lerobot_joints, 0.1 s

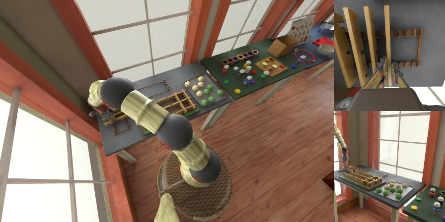R joints -35 42 26 70 0 42 120, 594 390 839, 0 0 -100, -100 -8 0, 9. Torso joints 251. Base. Camera 41 171 1726, 46 -20 -87, -39 -92 1
{"j1.pos": -34.7, "j2.pos": 41.6, "j3.pos": 25.6, "j4.pos": 70.4, "j5.pos": -0.1, "j6.pos": 42.3, "j7.pos": 120.2, "grip.pos": 7, "t1.pos": 251.3, "forward.pos": 0.0, "left.pos": 0.0, "turn_left.pos": 0.0}

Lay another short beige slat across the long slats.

{"j1.pos": -34.7, "j2.pos": 40.4, "j3.pos": 25.3, "j4.pos": 71.0, "j5.pos": -0.1, "j6.pos": 43.2, "j7.pos": 120.3, "grip.pos": 0, "t1.pos": 251.3, "forward.pos": 0.0, "left.pos": 0.0, "turn_left.pos": 0.0}
